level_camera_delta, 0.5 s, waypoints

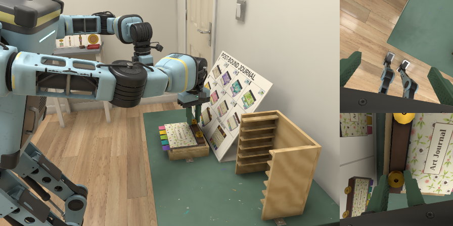R 73 472 848, -1 100 0, -89 0 -46, 25. L -120 383 1041, 0 100 0, 42 0 -91, 110. Base. Camera 543, -2 46 89, 100 3 0

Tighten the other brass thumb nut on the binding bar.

R500500500499624501497 L500500500 B500500500
